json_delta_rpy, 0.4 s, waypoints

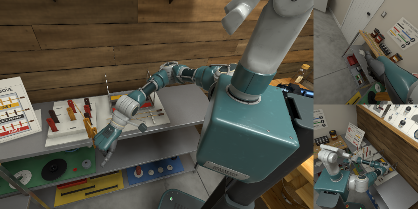R 422 97 148, 7 14 -99, 29 94 15, 0, tips 54 100 78, 23 47 56, 5 45 53, -12 42 47, -29 43 48. Base. Camera 146 370 760, 23 -71 -67, -93 -36 7

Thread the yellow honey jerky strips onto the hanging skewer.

{"arm": {"position": {"x": 34.9, "y": 33.7, "z": -34.2}, "rotation": {"roll": 1.5, "pitch": -0.7, "yaw": -5.2}, "index": {"index_x": 0.2, "index_y": 1.9, "index_z": -1.2}, "middle": {"middle_x": 0.0, "middle_y": 2.0, "middle_z": -0.5}, "ring": {"ring_x": -0.1, "ring_y": 1.2, "ring_z": -0.9}, "little": {"little_x": -0.2, "little_y": 0.9, "little_z": -0.4}}}
